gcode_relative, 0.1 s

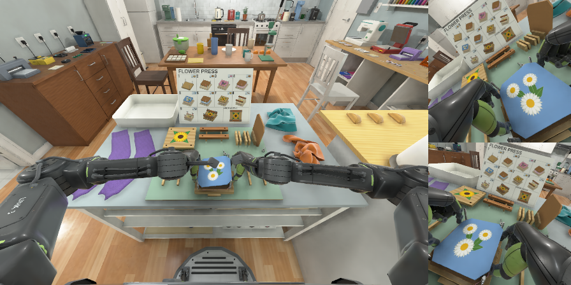R 416 -71 854, 1 40 -92, 100 -1 1, 37, tips 15 11 125, 15 82 125, 6 44 74, -10 41 66, -21 39 59. L 418 68 855, 1 -10 -99, -100 1 -2, 38, tips 15 -10 125, 15 -81 125, 6 -43 75, -10 -40 66, -22 -39 60. Base. Head 0 46. Camera 103 -1 1341, 70 0 -72, 0 -100 0

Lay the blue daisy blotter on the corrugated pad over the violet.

T1 G91 G1 X-0.1 Y-0.5 Z-0.1 A0.0 B0.0 C0.0 S37.5
T2 G91 G1 X0.0 Y1.0 Z-0.6 A0.0 B0.0 C0.0 S36.3
T2 M100 (thumb) 0.1 -1.0 0.5
